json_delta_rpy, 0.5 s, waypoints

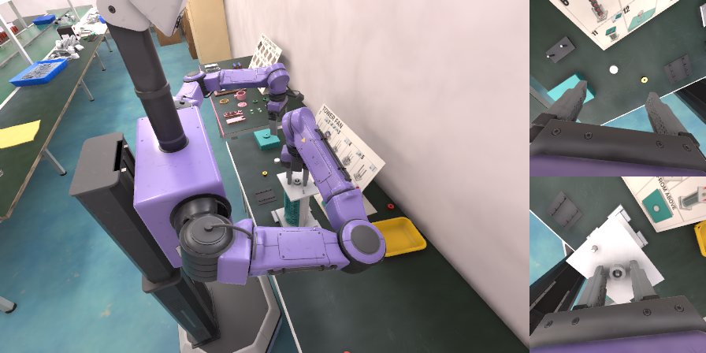R 368 2 227, 0 0 -100, 85 -52 0, 39. L 435 340 216, 0 0 -100, -69 -73 0, 94. Base. Camera 113 -530 812, 19 70 -69, 94 -33 -7

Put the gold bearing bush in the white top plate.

{"right": {"position": {"x": 25.4, "y": -50.2, "z": 40.7}, "rotation": {"roll": 0.1, "pitch": -0.1, "yaw": -2.6}}, "left": {"position": {"x": -63.4, "y": -35.0, "z": -97.6}, "rotation": {"roll": -0.3, "pitch": 0.2, "yaw": -31.4}}}
